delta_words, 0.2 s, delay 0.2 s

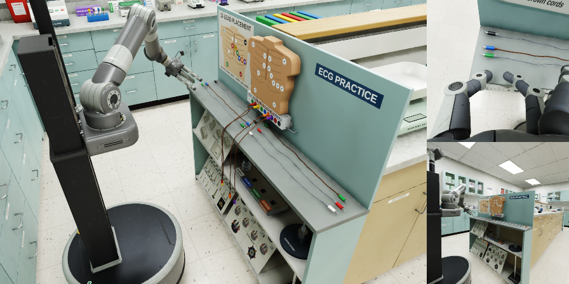R -153 741 1763, 66 71 25, 43 -8 -90, 22, tips 0 -24 176, 30 125 157, 0 21 178, -30 125 157. Base. Camera 1580, -1 56 83, 100 2 0

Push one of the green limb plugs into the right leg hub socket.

R right 54 down 15 away 20 tipaway 0 close 1t500500500i500500500m500500500r500500500 B500500500
